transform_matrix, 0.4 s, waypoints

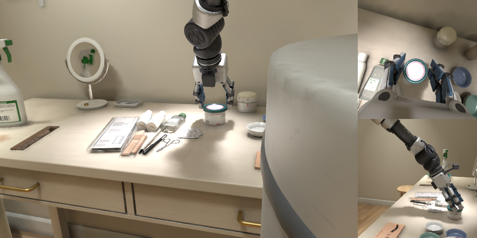R 733 -260 72, 42 -39 -82, -69 -73 0, 70. Camera -1 234 313, 85 -43 -32, -46 -88 -5
matrix: 0.596 -0.687 0.416 0.733 -0.566 -0.727 -0.389 -0.260 0.570 -0.004 -0.822 0.072; gripper: 0.070

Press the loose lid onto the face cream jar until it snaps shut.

matrix: 0.600 -0.687 0.410 0.733 -0.569 -0.727 -0.385 -0.259 0.563 -0.002 -0.827 0.071; gripper: 0.094
